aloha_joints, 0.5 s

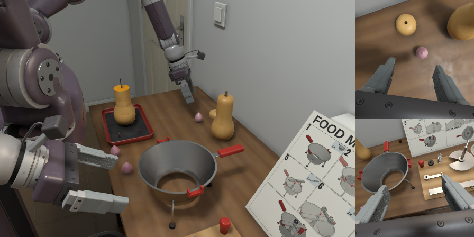R joints 124 6 48 138 65 51 -9, 167 -313 234, 84 -2 -55, -5 -100 -5, 94. L joints 2 51 8 97 67 12 83, 546 165 107, 31 -18 -93, -50 -87 0, 70. Torso joints 760. Base. Camera 138 -673 574, 33 78 -52, 92 -39 0
[0.039, 0.899, 0.148, 1.696, 1.162, 0.209, 1.456, 0.74, 2.161, 0.098, 0.833, 2.411, 1.134, 0.894, -0.164, 1.00, 0.760, 0.000, 0.000, 0.000]

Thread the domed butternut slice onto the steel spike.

[-0.007, 1.332, -0.147, 1.338, 0.590, 0.295, 2.178, 0.74, 2.161, 0.099, 0.833, 2.410, 1.133, 0.894, -0.163, 1.00, 0.761, 0.000, 0.000, 0.000]
